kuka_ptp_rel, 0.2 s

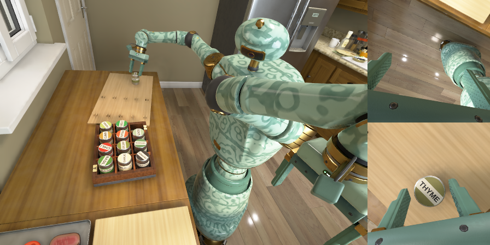R joints 72 100 -67 80 -90 87 -87, 400 -628 85, 30 23 -93, 62 -78 0, 61. L joints 126 -14 64 102 -4 149 18, 348 452 338, 0 0 -100, 0 -100 0, 110. Torso joints 241. Base. Camera 651 509 649, -39 -68 -63, -91 40 13

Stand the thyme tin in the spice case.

R: PTP_REL {A1 -0.49, A2 0.02, A3 -1.55, A4 0.23, A5 1.58, A6 -2.42, A7 0.23}
